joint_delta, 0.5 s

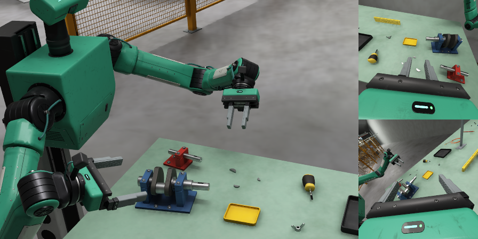R joints 18 54 35 103 -68 90 -20, 501 -492 268, 57 77 -29, 74 -63 -24, 110. L joints 59 27 -45 95 -83 66 -42, 631 -4 144, 5 -89 -46, -100 -1 -9, 35. Torso joints 544. Camera 961 -1307 918, -32 81 -48, 94 32 -9

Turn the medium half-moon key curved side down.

R500500500501500500501500 L509394440363490510437492
